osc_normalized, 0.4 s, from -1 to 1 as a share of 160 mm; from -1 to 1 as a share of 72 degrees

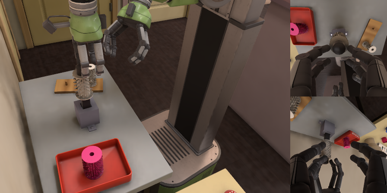R 373 59 196, 57 35 -74, -51 86 1, 56, tips 18 -36 146, 18 36 146, -18 36 146, -18 -36 147. L 479 70 202, 0 0 -100, -21 -98 0, 37, tips 19 27 147, 18 -27 146, -18 -27 147, -18 27 147. Base. Camera 682 576 591, -46 -58 -67, -82 56 7

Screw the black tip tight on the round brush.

[0.003, 0.000, -0.001, 0.000, 0.000, 0.000, 0.11, 0.000, 0.000, 0.000, 0.000, 0.000, 0.000, 0.000, 0.000, 0.000, 0.000, 0.000, 0.000, 0.082, -0.044, 0.006, 0.001, 0.001, 0.235, 0.46, 0.000, -0.029, 0.000, 0.000, 0.020, -0.001, 0.000, 0.026, 0.000, 0.000, -0.023, 0.000, 0.000, 0.000, 0.000]
